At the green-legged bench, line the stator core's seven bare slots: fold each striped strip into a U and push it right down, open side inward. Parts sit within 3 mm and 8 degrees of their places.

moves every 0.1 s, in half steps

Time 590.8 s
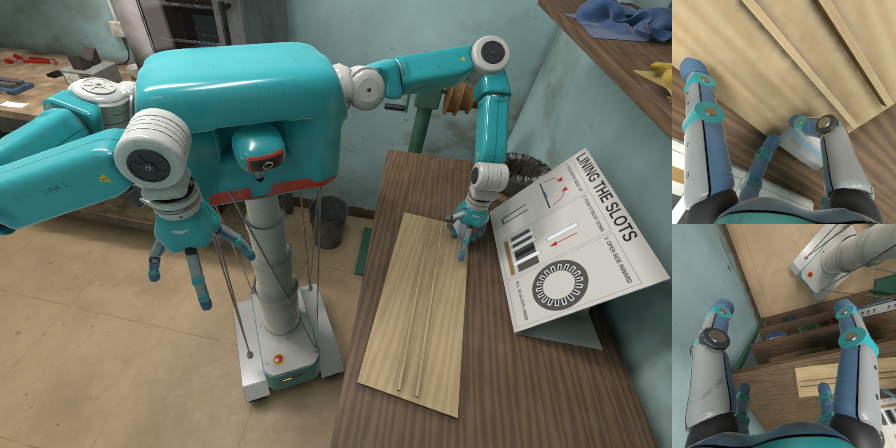C545 R451607329501600500595500531126t500427623i572500623m500572623r428500623e382575324 L597672409500600499405500530019t500517623i592500612m500484623r406500610e594573465

L499488507
L500476503t500500501m500496502
L500468503t500498500m500501500
L504474517503500500500t500498499m500503499
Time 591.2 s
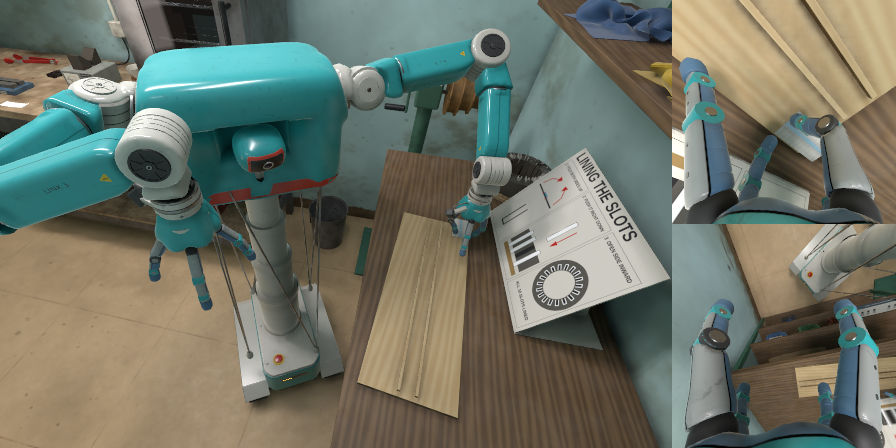C545 R451606329500600500595500531126t500427623i572500623m500572623r428500623e382575324 L597668410500600500405500530024t500518624i592500612m500480625r406500610e593569466

L510486535505500497500
L511492546507500498500m500502499
L511494546507500498500
L511492540505500497500
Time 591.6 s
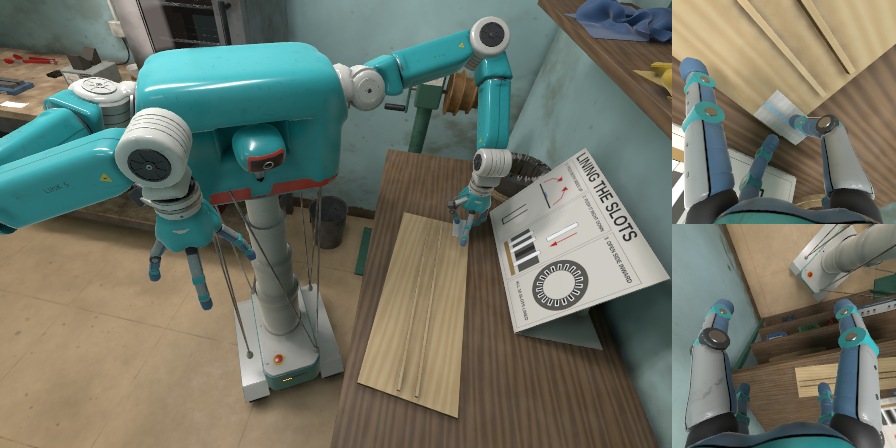C545 R451606329500600500595500531126t500427623i572500623m500572623r428500623e382575324 L600666419501600505405500530021t500517623i592500612m500483624r406500610e591563468

L510494535504500498500
L506496521503500500500
hold
hold
hold
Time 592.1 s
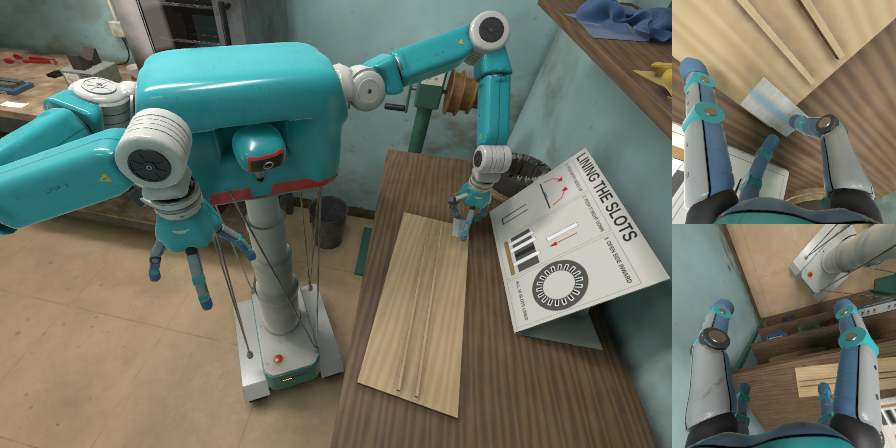C545 R451606329500600500595500531126t500427623i572500623m500572623r428500623e382575324 L601666423502600507405500530021t500517623i592500612m500483623r406500610e590561469

hold
Lt500515500i498500501m500493499r495500495
Li494500505
Lt500513500i492500506m500492500r495500495
Li488500507m500490500r495500495
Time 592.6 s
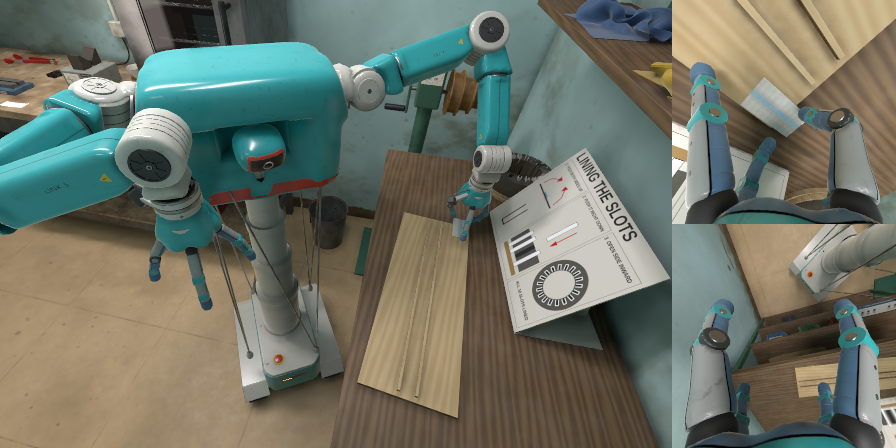C545 R451606329500600500595500531126t500427623i572500623m500572623r428500623e382575324 L601666423502600507405500530041t500531623i587500616m500477623r404500608e590561469

Li489500507m500490500
Li490500505m500493500
Li491500504
hold
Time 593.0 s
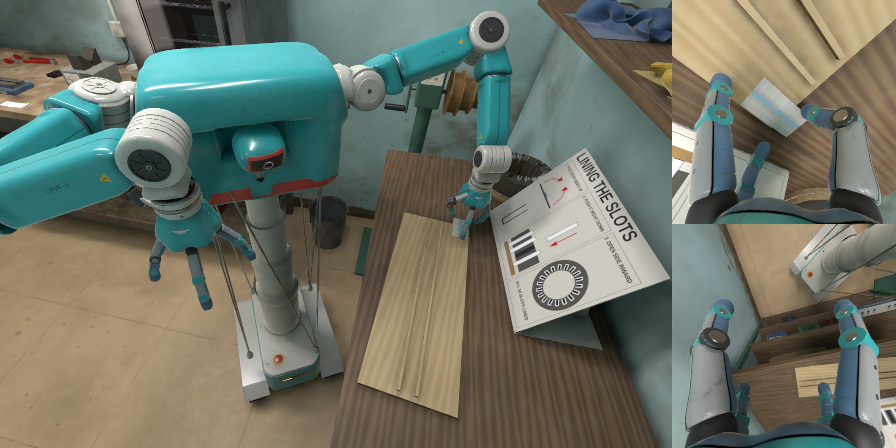C545 R451606329500600500595500531126t500427623i572500623m500572623r428500623e382575324 L601666423502600506405500530052t500533623i574500624m500468623r401500605e590561469

Li494500502r499500499
Li495500501
Li495500501
Li495500501
Li504500497
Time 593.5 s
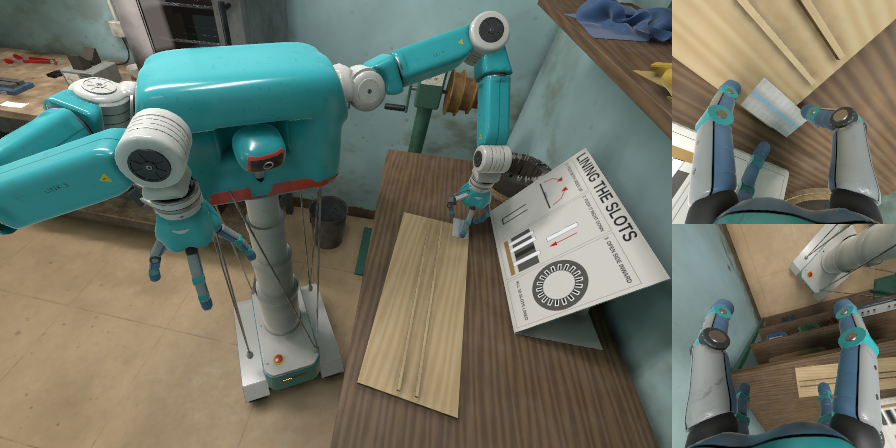C545 R451606329500600500595500531126t500427623i572500623m500572623r428500623e382575324 L601666423502600506405500530052t500533623i565500626m500467623r400500605e590561469

Li494500501
Li493500501
Li490500502
Li493500501
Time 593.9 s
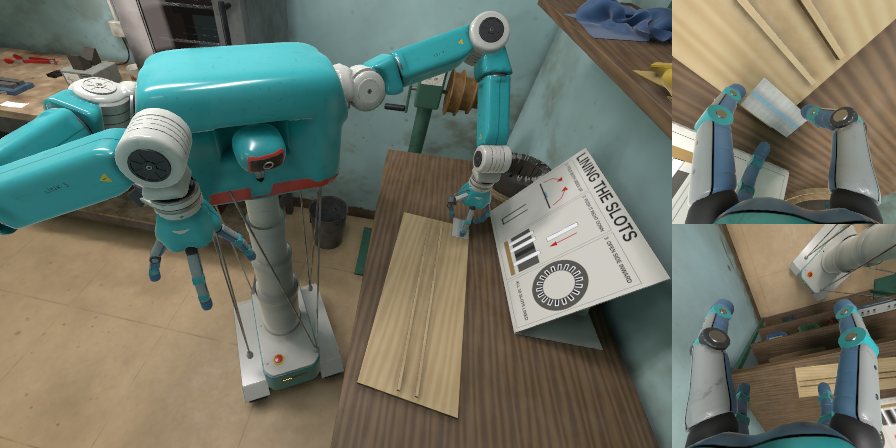C545 R451606329500600500595500531126t500427623i572500623m500572623r428500623e382575324 L601666423502600506405500530052t500533623i559500626m500467623r400500605e590561469

Li494500500
Li495500500
Li495500499
Li495500499
Li496500499
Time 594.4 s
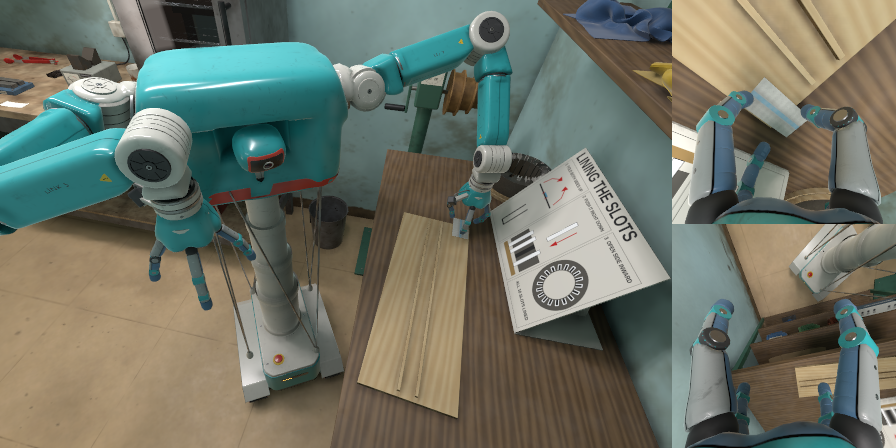C545 R451606329500600500595500531126t500427623i572500623m500572623r428500623e382575324 L601666423502600506405500530052t500533623i550500626m500467623r400500605e590561469

Li495500499
Li495500499
Li495500498
Li495500498
hold
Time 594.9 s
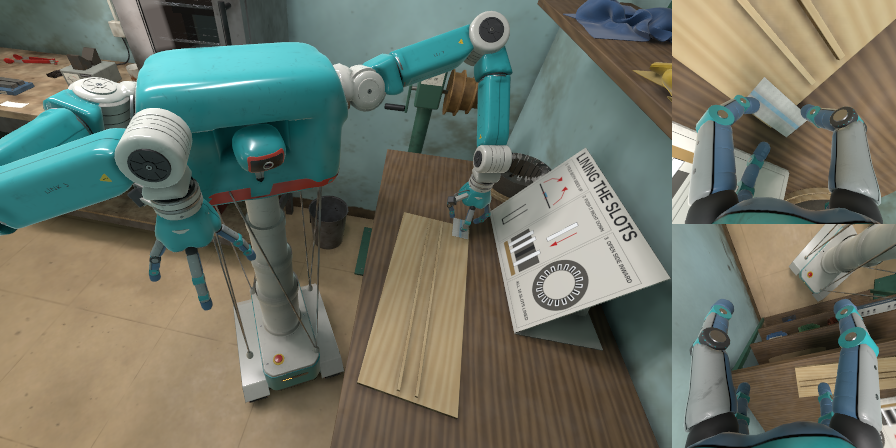C545 R451606329500600500595500531126t500427623i572500623m500572623r428500623e382575324 L601666423502600506405500530052t500533623i542500623m500467623r400500605e590561469

hold
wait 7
L501506511492500504500r499500499
L505516519482498506500
L506518524479498506500
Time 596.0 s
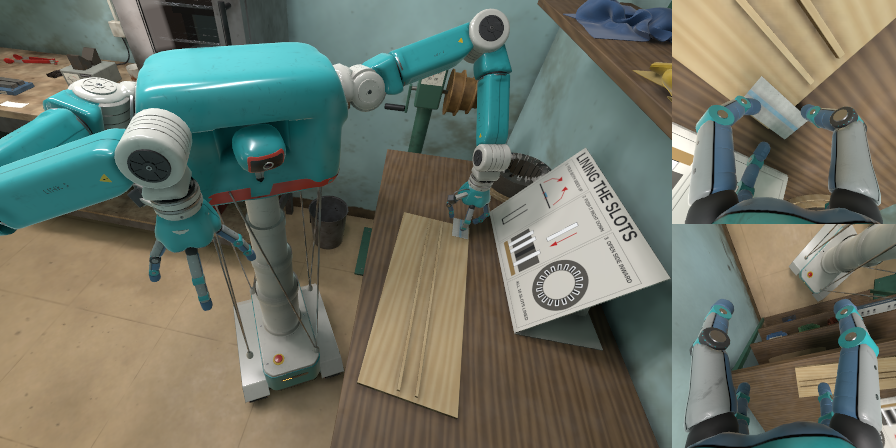C545 R451606329500600500595500531126t500427623i572500623m500572623r428500623e382575324 L601668424500600500405500530052t500533623i541500623m500467623r399500604e590559470

L506518521479498506500
L503520515479498506500
L501522508481498505500
L502520504
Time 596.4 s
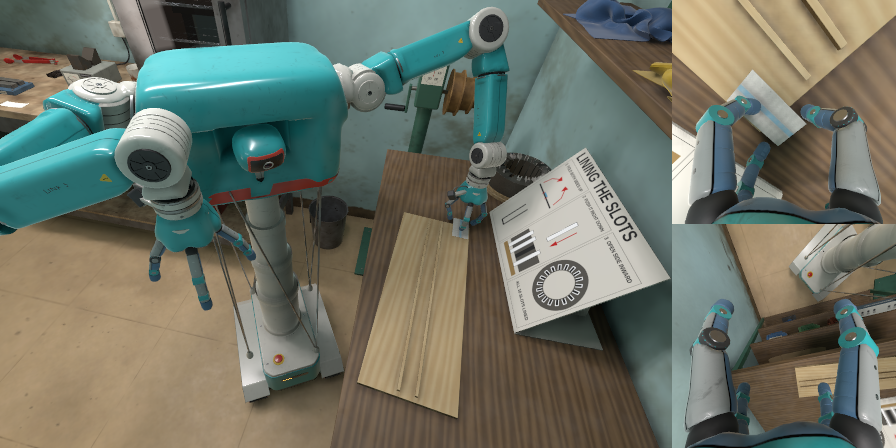C545 R451606329500600500595500531126t500427623i572500623m500572623r428500623e382575324 L602673427496599485404500529053t500533623i541500623m500467623r399500604e589558471

L502516501
hold
L499506502
hold
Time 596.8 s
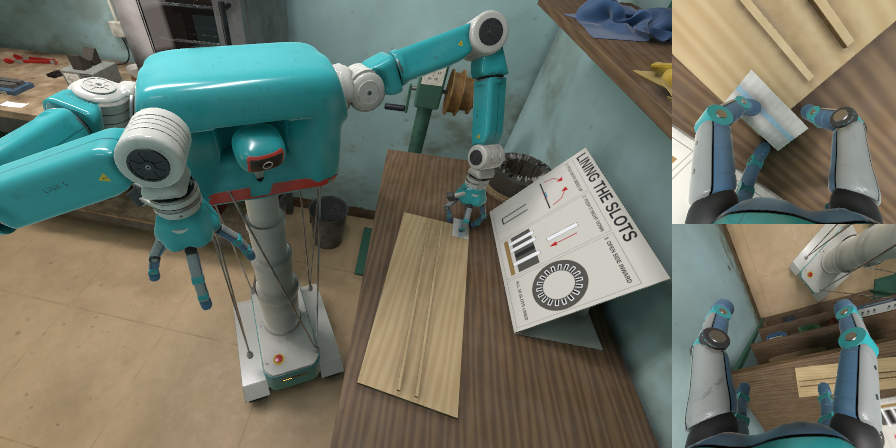C545 R451606329501600500595500531126t500427623i572500623m500572623r428500623e382575324 L602674427496598483404501529053t500533623i540500622m500467623r399500604e590560471

hold
Lt500491500m500505501
Lt500490500
Lt500490500m500505501
Lt500490499m500506500
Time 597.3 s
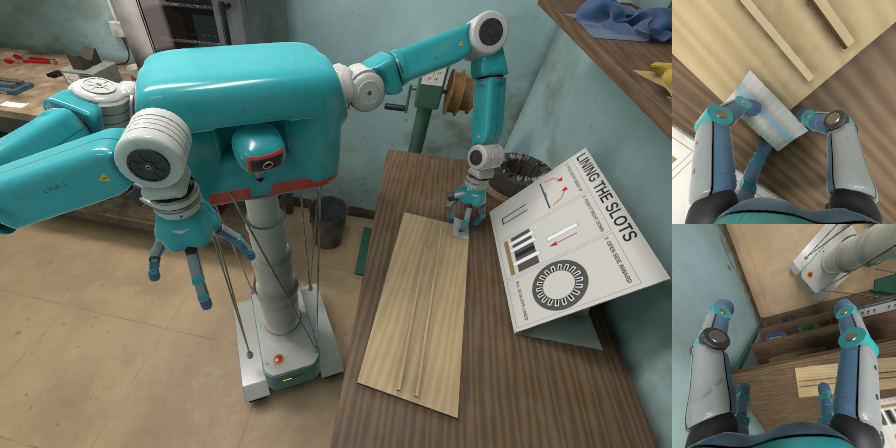C545 R451606329501600500595500531126t500427623i572500623m500572623r428500623e382575324 L602674427496598483404501529041t500525624i540500622m500471624r399500604e590560471

Lt500489498m500507499
Lt500488497m500508499
Lm500505499
Lt500499499i500500501m500502500
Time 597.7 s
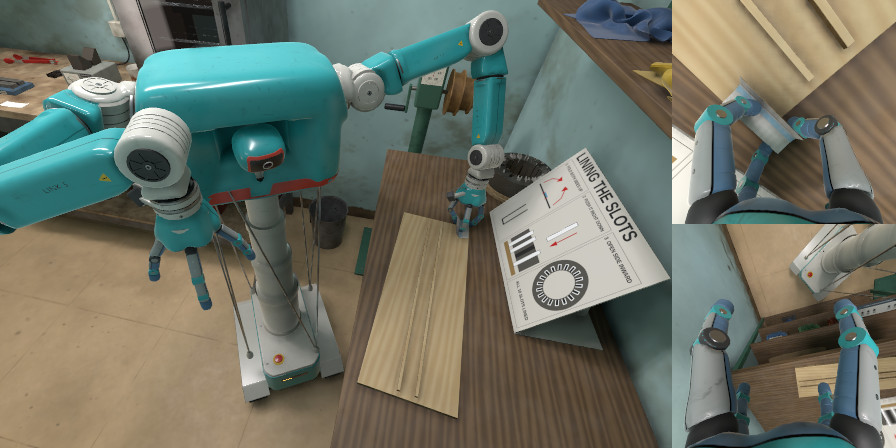C545 R451606329501600500595500531126t500427623i572500623m500572623r428500623e382575324 L602674427496598483404501529025t500514622i540500622m500476624r399500604e590560471

Lt500509501i500501501
hold
Lm500502500
Lm500504499
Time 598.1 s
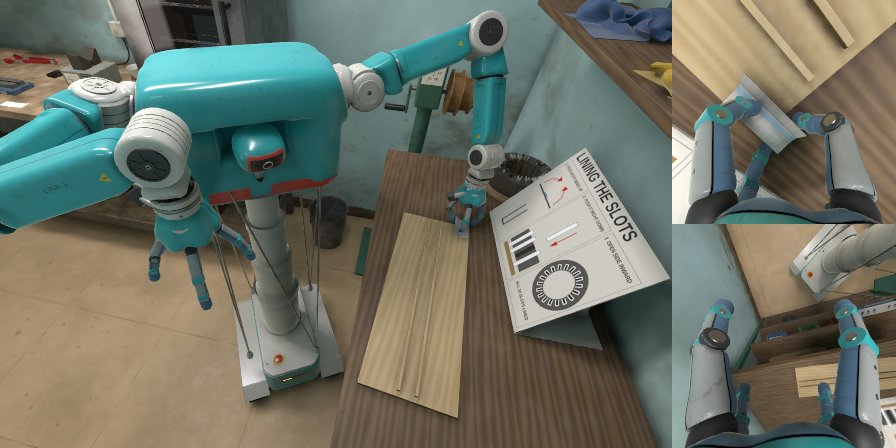C545 R451606329501600500595500531126t500427623i572500623m500572623r428500623e382575324 L602674427496598483404501529032t500521622i540500622m500476624r399500604e590560471

Lt500500501
Lm500505499
Lm500503499
hold
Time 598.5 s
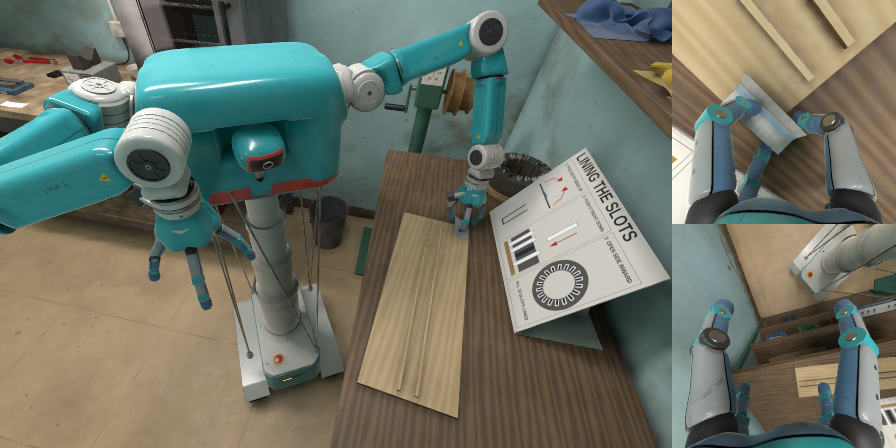C545 R451606329501600500595500531126t500427623i572500623m500572623r428500623e382575324 L602674427496598483404501529030t500522623i540500622m500479624r399500604e590560471

hold
hold
hold
L499500502513500497500
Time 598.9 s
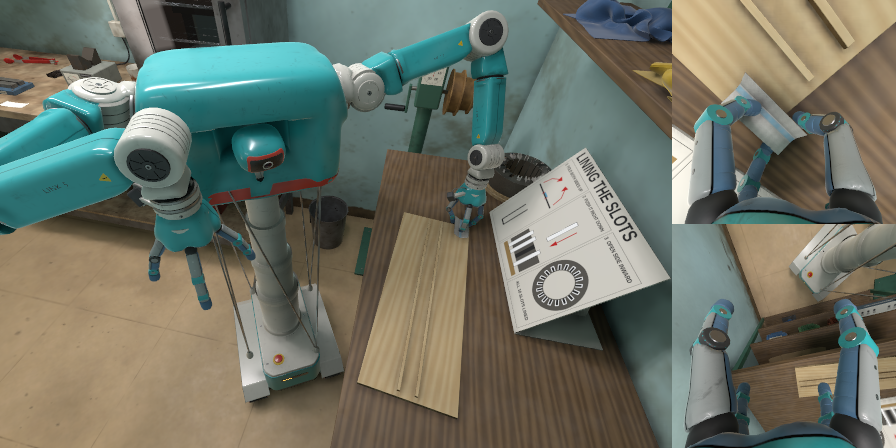C545 R451606329501600500595500531126t500427623i572500623m500572623r428500623e382575324 L602674426496598483404501529029t500522624i540500622m500479623r399500604e590560471

L499494502524500494500
L497492500528502492500
L498490499527502489500
L498490499527500489500
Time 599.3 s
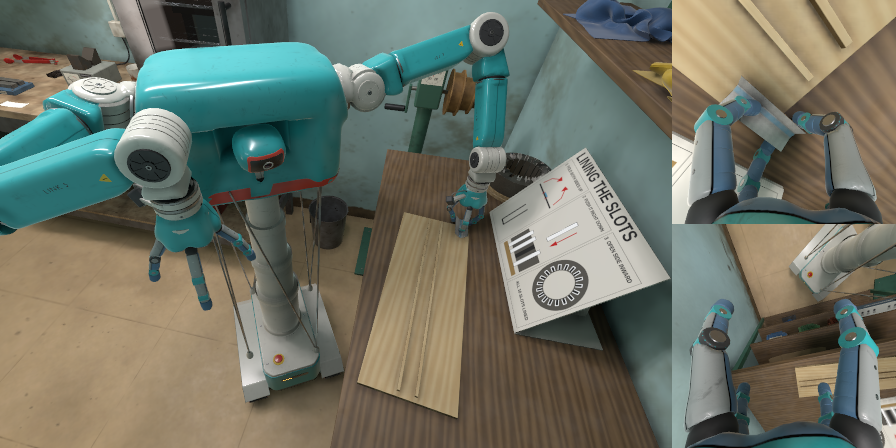C545 R451606329500600500595500531126t500427623i572500623m500572623r428500623e382575324 L602672426501600499404501529029t500522624i541500622m500480623r399500604e590561470

L498490499526500490500
L499492502522500489500
L499494502515500489500t500499499
L500496503509500492500
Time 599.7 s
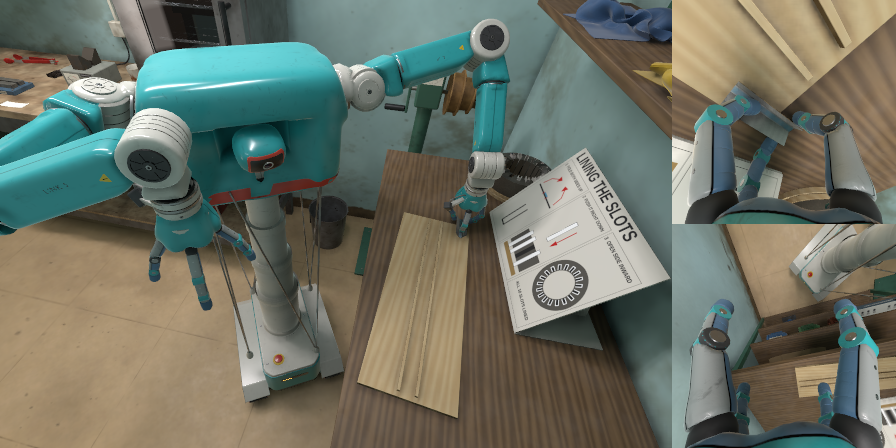C545 R451606329501600500595500531126t500427623i572500623m500572623r428500623e382575324 L602671426508599513404504529029t500522623i541500622m500480623r399500604e592565469

hold
Lt500499499
hold
Lt500499500i500500501
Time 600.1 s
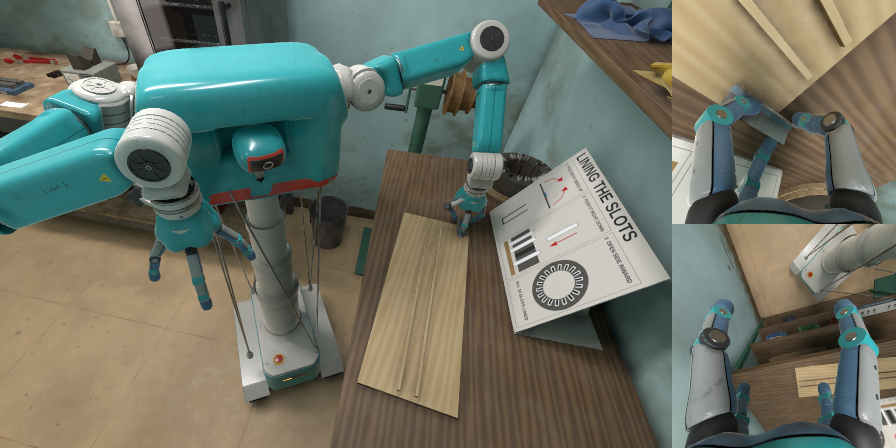C545 R451606329501600500595500531126t500427623i572500623m500572623r428500623e382575324 L602670426509599514405505529028t500521622i541500623m500480623r399500604e592565469

hold
Lt500493501m500505500
Lt500494502
Lt500494501
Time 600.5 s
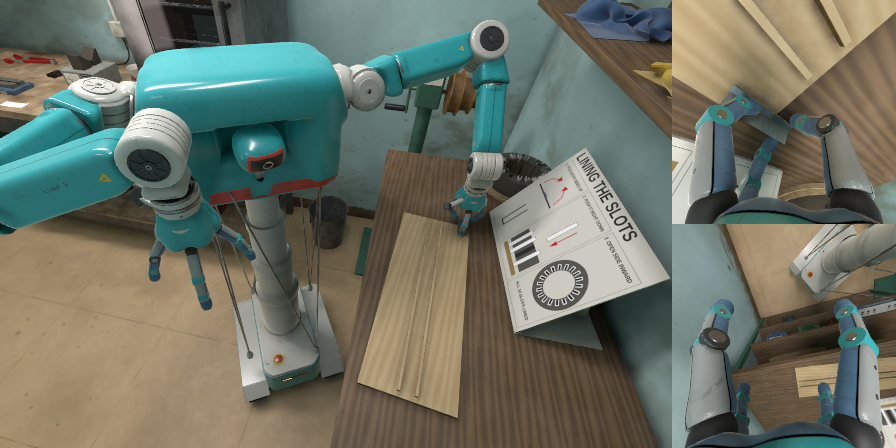C545 R451606329501600500595500531126t500427623i572500623m500572623r428500623e382575324 L602670426509599514405505529022t500517624i541500623m500482624r399500604e592565469

Lt500492500m500505500
Lt500492498m500505500
Lt500494496m500506499
Lt500500497
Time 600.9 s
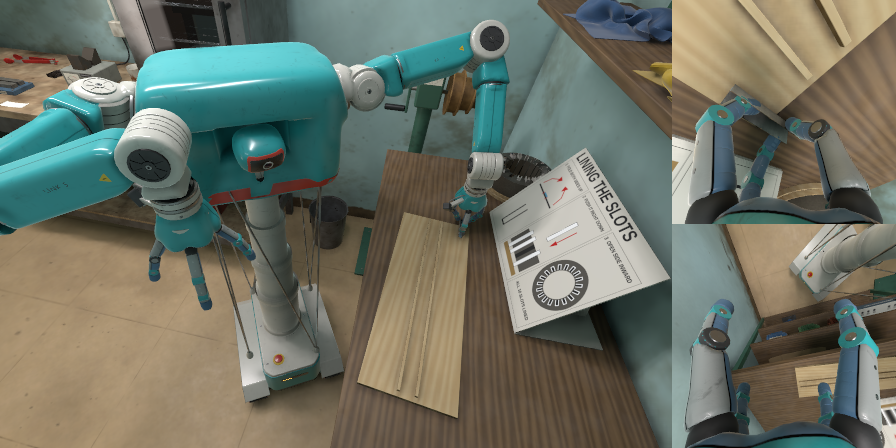C545 R451606329501600500595500531126t500427623i572500623m500572623r428500623e382575324 L602670426509599514405505529013t500511624i541500623m500485624r399500604e592565469

Lt500504498m500504498
Lt500504497m500500498
Lt500506498m500497499
Lt500505500m500495500
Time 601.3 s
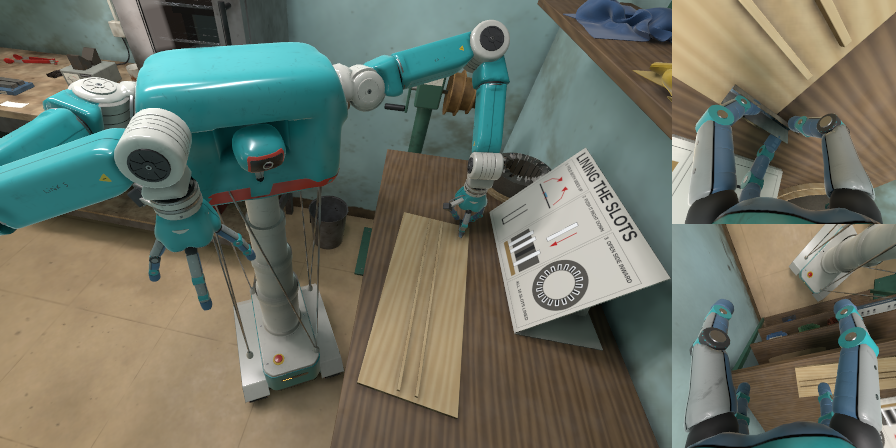C545 R451606329501600500595500531126t500427623i572500623m500572623r428500623e382575324 L602670426509599514405505529016t500516621i541500623m500486623r399500604e592565469

Lt500498502m500499500
Lm500502500
L500500503m500502500
Lm500503500
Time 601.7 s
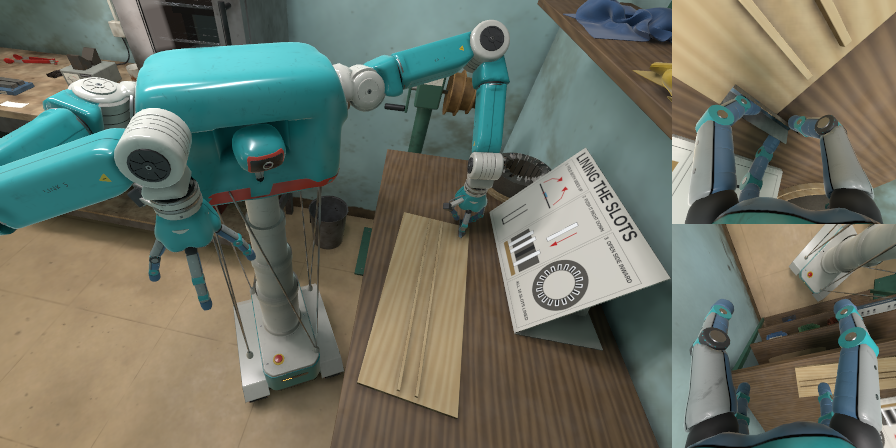C545 R451606329501600500595500531126t500427623i572500623m500572623r428500623e382575324 L602670426509599514405505529018t500515623i541500623m500484623r399500604e592565469

Lt500499501m500504500
Lt500499501m500504499
Lm500504498
hold
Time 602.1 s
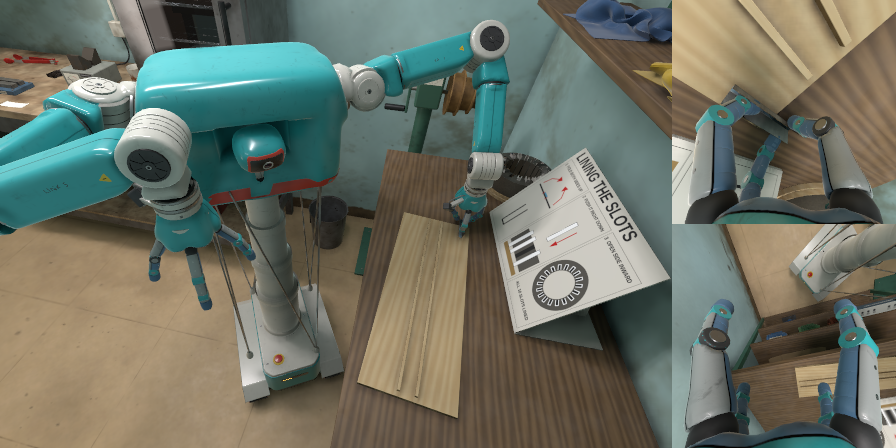C545 R451606329501600500595500531126t500427623i572500623m500572623r428500623e382575324 L602670426509599514405505529015t500515624i541500623m500486623r399500604e592565469

Lt500499499m500500499
Lt500499498m500499499
Lt500499497m500497499
Lt500500497
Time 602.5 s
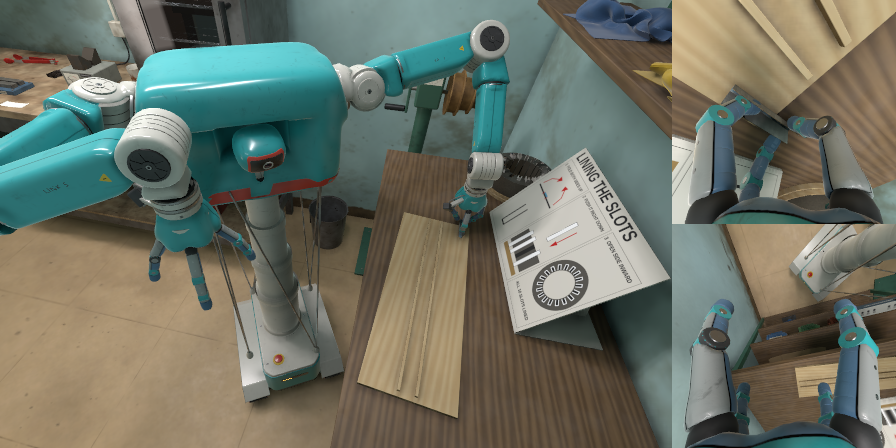C545 R451606329501600500595500531126t500427623i572500623m500572623r428500623e382575324 L602670426509599514405505529016t500515623i541500623m500485623r399500604e592565469

hold
Lt500500502m500501501
Lt500499503m500503501
Lt500495502m500502501
